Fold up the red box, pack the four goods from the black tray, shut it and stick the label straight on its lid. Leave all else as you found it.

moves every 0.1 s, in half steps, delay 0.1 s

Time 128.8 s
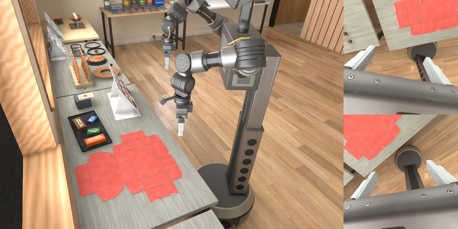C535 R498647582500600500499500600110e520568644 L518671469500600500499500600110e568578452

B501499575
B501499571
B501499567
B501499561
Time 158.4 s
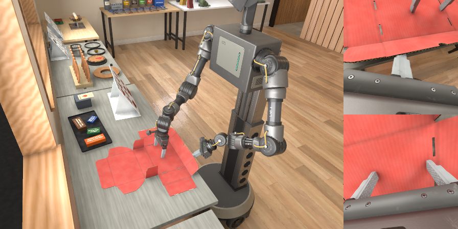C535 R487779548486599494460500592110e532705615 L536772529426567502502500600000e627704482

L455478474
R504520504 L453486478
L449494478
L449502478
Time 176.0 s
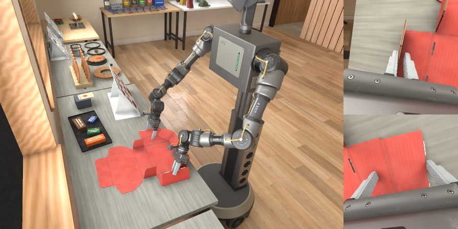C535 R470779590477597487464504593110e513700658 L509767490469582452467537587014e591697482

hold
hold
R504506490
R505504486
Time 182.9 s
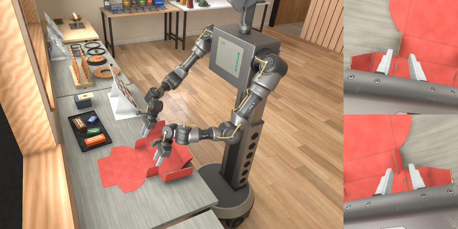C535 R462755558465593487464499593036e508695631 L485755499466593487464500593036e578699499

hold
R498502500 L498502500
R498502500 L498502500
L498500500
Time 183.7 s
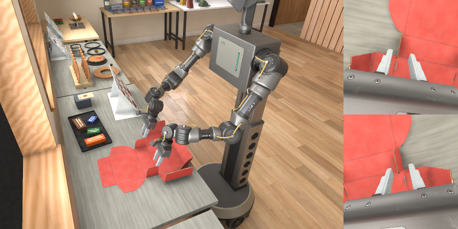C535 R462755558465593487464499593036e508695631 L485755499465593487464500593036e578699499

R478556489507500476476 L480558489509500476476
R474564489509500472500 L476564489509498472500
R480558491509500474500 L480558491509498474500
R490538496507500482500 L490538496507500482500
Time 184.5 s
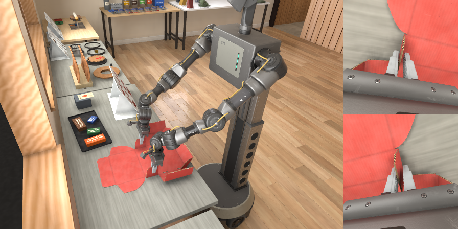C535 R457769556485599494464500593012e503685614 L480769496485599494464500593012e557684504

hold
hold
R500502500500500500500
R502500502498500508500 L502500498496500508500
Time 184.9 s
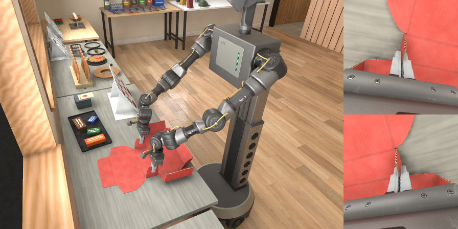C535 R457769556485599494464500593002e503685614 L480769497486599494464500593002e557683504

R506498504491500522500 L508496500491500522500
R510496506487500531500 L514496503487500531500
R516496509487500535500 L518496505487500535500
R516498509489500536500 L518496507487500535500
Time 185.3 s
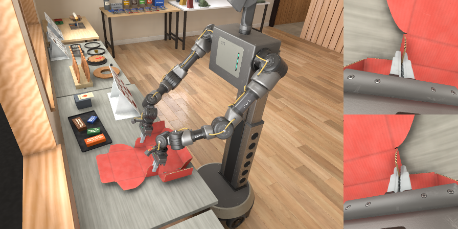C535 R458767556470594488464500593002e506692624 L482768497470595488463500593002e568693501

R516500507487500533500 L516498507487500533500
R516500507487500533500 L516500507485500533500
R518502507487500533500 L516502507487500533500
R518504507487500533500 L518504507489502534500
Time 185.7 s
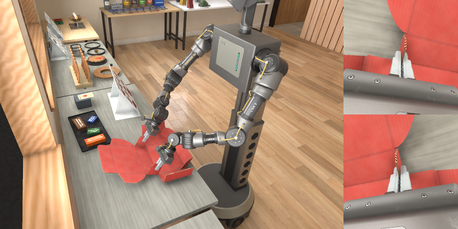C535 R462766557447582479464500593002e507696639 L485766498448583479463501593002e585701495

R518506507487500531500 L518504507489502534500
R518508507487500531500 L518506507487500533500
R516510507489500530500 L516508507487500531500
R512508506491500522500e499496474 L512508504491502524500
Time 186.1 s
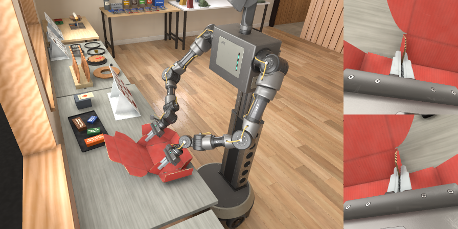C535 R465766559428564472464500593002e503693641 L488766500429565471463501593002e594703491

L506508502
hold
hold
R500508502502500498515
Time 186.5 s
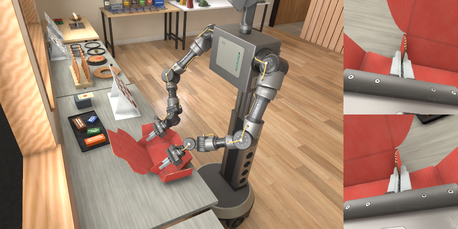C535 R466766559424558470464500593002e503692638 L489766500424558470464500593002e597704492

R500508502502500498512
hold
hold
hold
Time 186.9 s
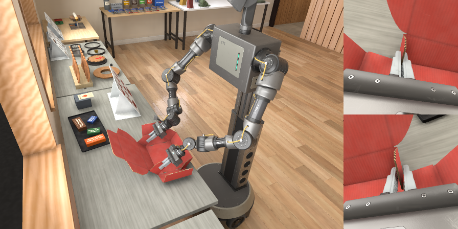C535 R466767559424558471464500593014e503693638 L489766500425558470463500593002e597704492

R500500498502500492500
R498502498509500478500
R496502498511500468500
R494500498513500465500
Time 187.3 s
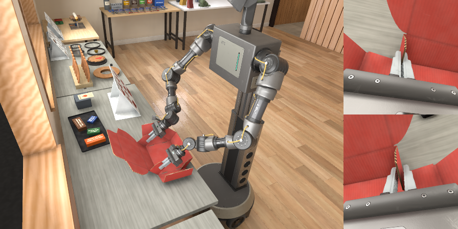C535 R466767559430566473464500593014e503693640 L489766500424558470464500593002e597704492

R494500500513500465500
R496500500513500465500
R498500500513500465500e521514471
R496498498515500465500
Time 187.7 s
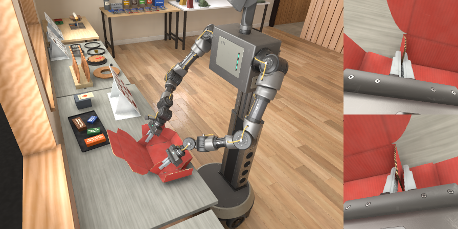C535 R465767559449584480464500593014e508697642 L489766500424558470463500593002e597704492

R496498500515500465500
R498500500513498465500
R498498500513500465500
R498496498513500465500
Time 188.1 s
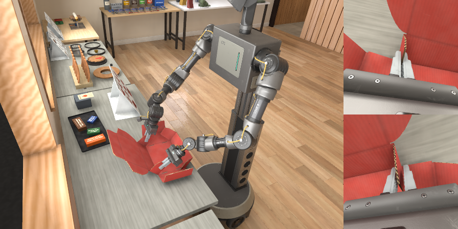C535 R465767559469594488464500593014e511697632 L489766500424558470463500593002e597704492

R500496498515500465500
R500496498515500465500
R502494498511500472500
hold
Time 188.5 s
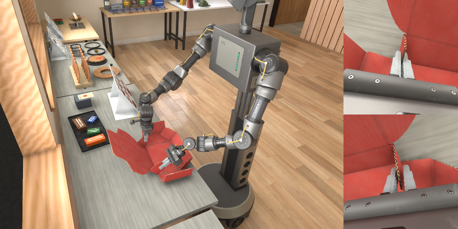C535 R464766559497600498464500593014e506688616 L489766500424558470464500593002e597704492

hold
R498500502500500500486
hold
hold
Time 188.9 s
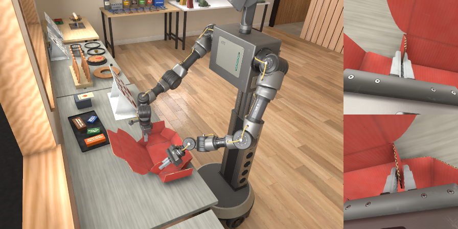C535 R465765559500600500464500593014e504685612 L489766500424558470463500593002e597704492

hold
L504508500500500500514
L504508500500500498512
R500502500
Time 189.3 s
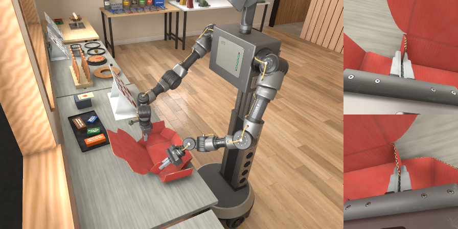C535 R465765559500600499464500593002e504684612 L489766500424558470464500593002e597704492

L498502500500500500500
L498498500500500502540
L482480493500500500540
L459454482500500500540e471482481
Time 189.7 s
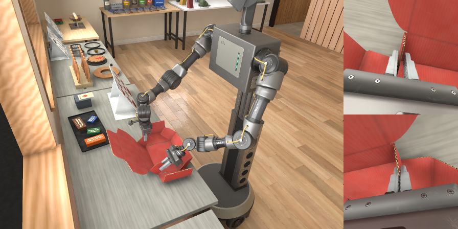C535 R465765559500600500464500593002e504684612 L489767500425559471464500593014e597704492

L476450489502500496540
L534474507504500488540
L583494525507500482540
L599500530507500482528e563504475
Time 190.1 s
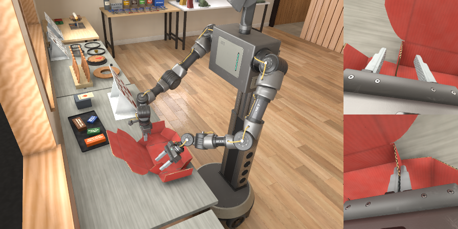C535 R465765559501600500464500593002e504684611 L490759500428563472464500593071e596702487

L595514534507500486500e557506482
L589534536504500490500e550510496
L563536527e534510503
L527518513
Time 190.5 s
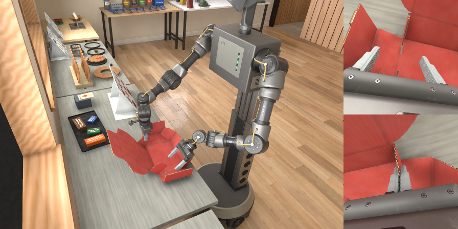C535 R465765559501600500464500593002e504684612 L509763507434571475464500593092e609704484

L506506502
hold
hold
L500518502
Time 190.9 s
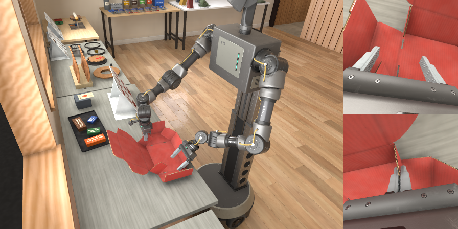C535 R465765559501600500464500593002e504684611 L511764507434571474464500593092e610704484

R498502500498500506500 L500534504500498500493
R502504504493500518500 L490534504
R510506508489500530500 L480524501
R516506511487500535500 L476514497
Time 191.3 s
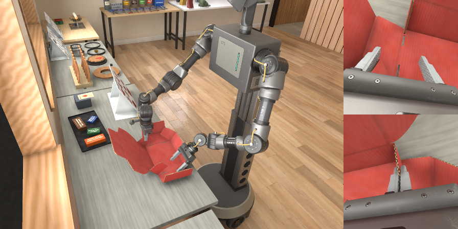C535 R465765559493600497464500593002e505687614 L510769508434571474463500593085e609706487

R516508511487500535500 L478514497
R516510507487498533500 L476516495
R516510505487498533500 L474518491
R516512505487498533500 L476518493
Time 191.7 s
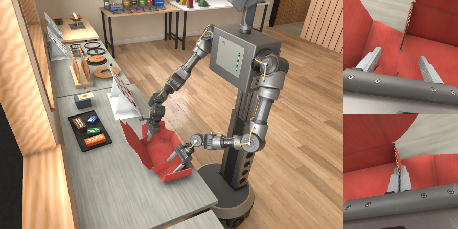C535 R468766561471595489464500593002e512699632 L506770506435572474463500593085e606706489

R516514507487498531500 L480518495500500504460
R516514507487500529500e470480541 L486516497500500504460
R514514507489500524500e471478521 L494512498500498504460
R512516504491498522500 L500514498500500504460
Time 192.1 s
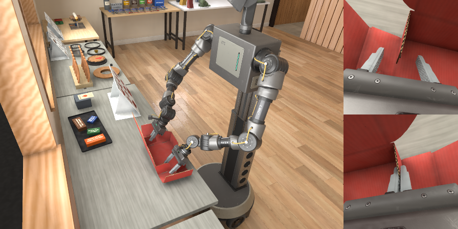C535 R472768562447582479464500593002e509698645 L501772505436572474463501593066e602705490

R510516502493500518500 L500516498500500504460
R508516502495500514500 L502516498500500504470
R508514502496500512500 L502516498500500504470
R504512502498500506500
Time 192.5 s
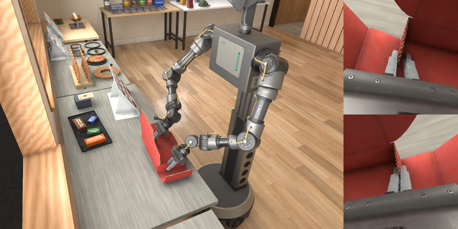C535 R474770562435571474463500593002e504694645 L500772505436572474462500593009e601705491

R502510502
hold
hold
hold
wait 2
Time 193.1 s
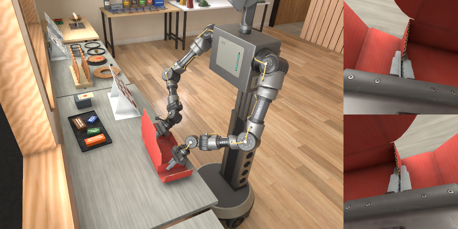C535 R474770563433570474464500593002e504693643 L500772505436572474462500592002e601706491

R502508502502500498514
R502508502502498498512
hold
R502508500500500498500
hold
L504512500498502504500
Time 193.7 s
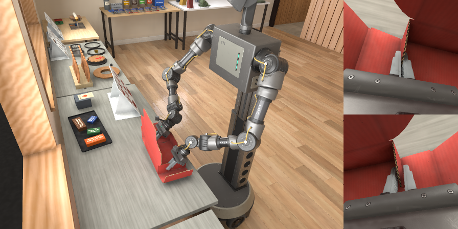C535 R474771563434570474463500593014e504694644 L500772505436572474462500593002e601706491

R506486502
R520460509
R529440513
R531434513
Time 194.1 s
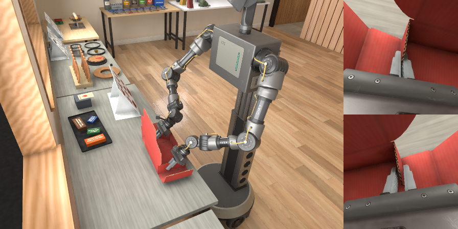C535 R476767564434570473463501593014e503692646 L500772505436572474462500593002e601706491

R535448525502500496486
R542474548506500490500e490488546
R549494568507500484500e505500566
R551502574507500482500e519508577
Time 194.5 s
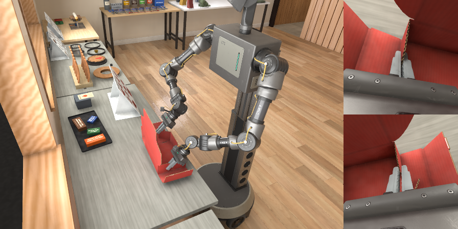C535 R484757570437573475463500593000e499689652 L500772505436572474462500593002e601706491

R541518564507500484500
R525544535504500490500
R508550492504500492500
R496528448504500490500e553550474
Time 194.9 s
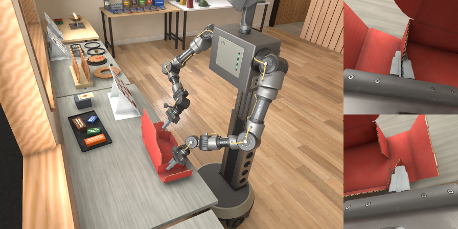C535 R493761582445580478463500593000e504691665 L500772505436572474462500593002e602706491

R491508430507500486500e570560459
R491500432507500484500e574558447
R504500444507500482500e570550445
R524500453507500482500
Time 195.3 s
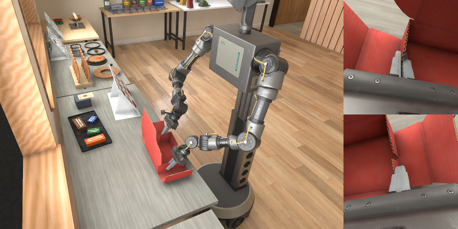C535 R492764572451585480463500593000e517703657 L500772505436572474462500593002e602706491

R539500470507502484500
R545500480505500486500
R536500489502500490500
R528500495
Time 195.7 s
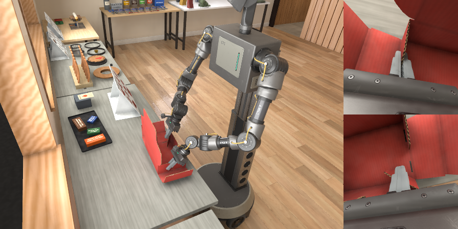C535 R498764563463592485463500593000e530710648 L500772505436572474462500593002e602706491

R500484504500500504500
R461456516496500512500
R430444537493500520500
R421456561489500526500
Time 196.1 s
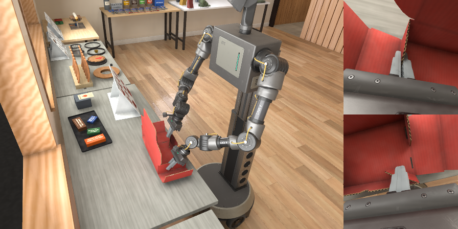C535 R500762564462591485463500593000e529710650 L500772505436572474463500593002e602706491

R423472579487500527500
R424480587487498523500
R428488589485494513500e426408599
R434498587484490503500e470428605
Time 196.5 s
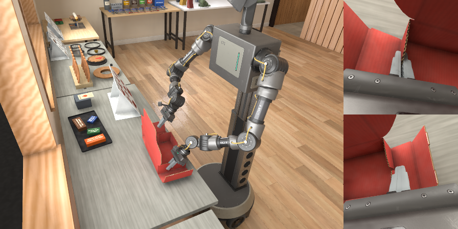C535 R483753579445580477462501593000e508694668 L500772505435572474463500593002e602706491

R441506584482488495500e494442602
R449512574480488491500e503452586
R464520553479492487500e505464562
R487532523475498481500e509484532
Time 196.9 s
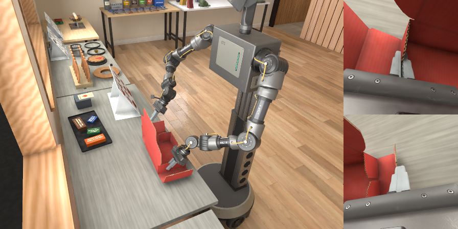C535 R470753597448577463456513589000e505681689 L500772505435572474463500593002e602706491

R502540500471502475500
R508544494471502473500
R508544496471502475500
R506540496471504475500
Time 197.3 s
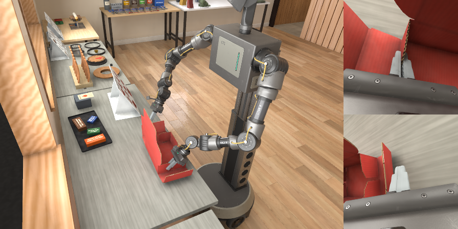C535 R469760600459576450459534585000e507680693 L500772505435572474463500593002e602706491

R505542482475502477500
R502548460483502483500
R500540454490502492500
R499520472496500496500
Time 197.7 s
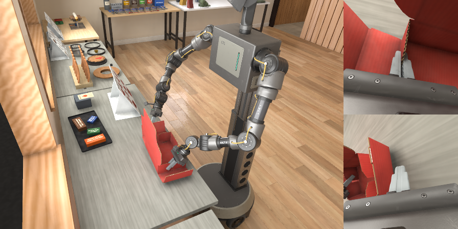C535 R470770596471571435469557576000e509685689 L500772505435572474463500593002e602705491

hold
R500500502500500500500
hold
R500500496
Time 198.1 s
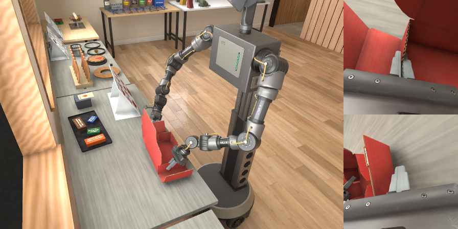C535 R470773592472570434470559575000e509687686 L500772505435572474463500593002e602705491

R503498484
R505496470500502500500
R507486468502502500500
R507472472506502502500
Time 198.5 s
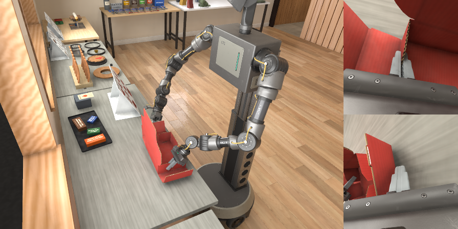C535 R471772591472570434470559575000e510688684 L500772505435572474463500593002e602706491

R509460472516500505500e478484491
R511454466526500509518e469484479
R513454465534500511500
R511460466535500513538
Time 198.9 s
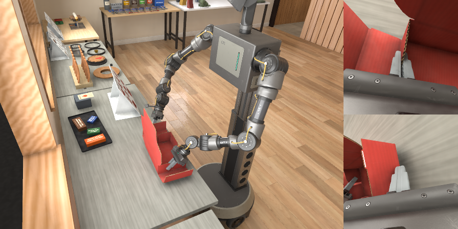C535 R472766585469574440470552580000e506686682 L500772505435572474463500593002e602705491

R511466466535498513500
R513472465537498514540
R514478461537500514529
R514484457535500513519
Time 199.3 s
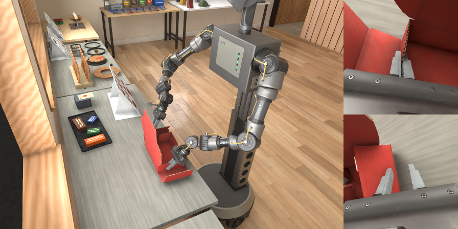C535 R475758579462583459465528590036e500686670 L500772505435572474462500593002e602706491

R516494451529500513500
R518504447522500509503e516524401
R518512453514502505500e513516424
R513518465506500502503
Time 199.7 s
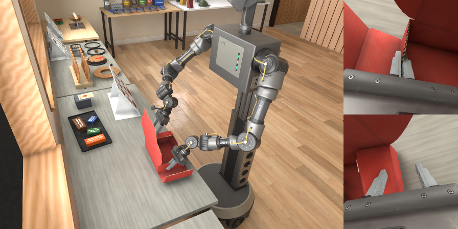C535 R478755570454586478464504593064e501691650 L500772505436572474462500593002e602706491

R509522476502500500500
R505524484
R502528488
R502530490500500500492
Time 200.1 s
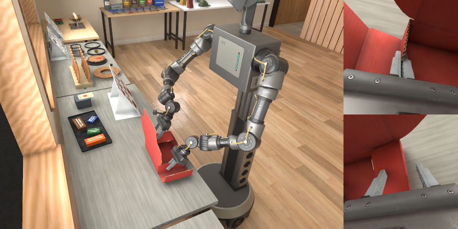C535 R481759563453586482464500593067e502692643 L500772505436572474463500593002e602706491

R502532492
R502534496500500500483
R500532500
R498528504500498500486
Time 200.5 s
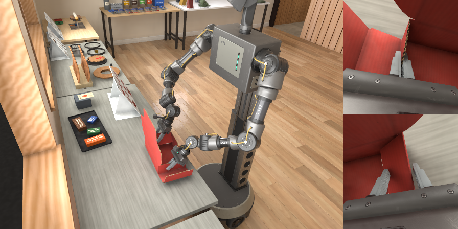C535 R482766561453586482465500594050e502691641 L500772505436572474463500593002e602706491

R496522508
R496520510500500498490
R496518512500500498487
R496516510500500500490
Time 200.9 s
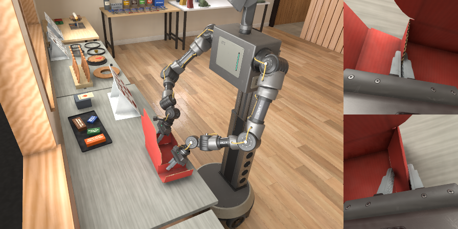C535 R481770563453586482464500593030e501691641 L500772505436572474463500593002e602705491

R496516512502500500490
R494516512502500500490
R496518512502500498490
R496522508502500498493e498498496
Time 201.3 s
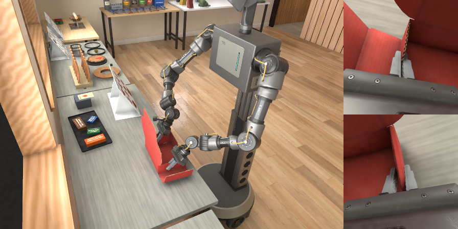C535 R480772564453586482464500593015e501690642 L500772505436572474463500593002e602705491

R496532506e500500490
R498540504e504504488
R498532504
hold
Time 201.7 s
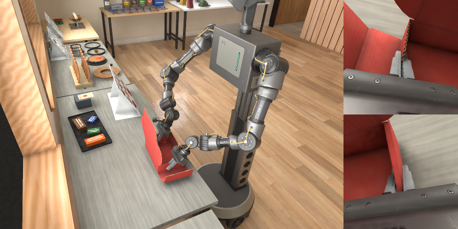C535 R480775565453586482464500593010e501690641 L500772505436572474463500593002e601705491

hold
hold
hold
R496520502498500504500
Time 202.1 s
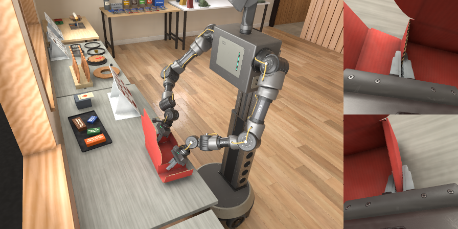C535 R480775565454587483464500593009e501691641 L500772505435572474463500593002e601706491

hold
R496520502498500504497
hold
hold
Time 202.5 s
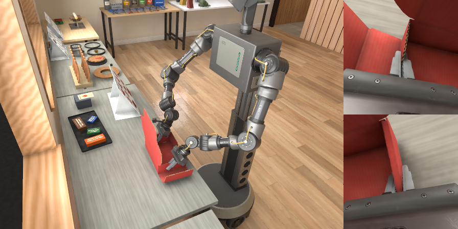C535 R480775565455587482465500594009e501691641 L500772505435572474463500593002e601706491

R496526502500498504500
R496532502
R496538502
R496544502
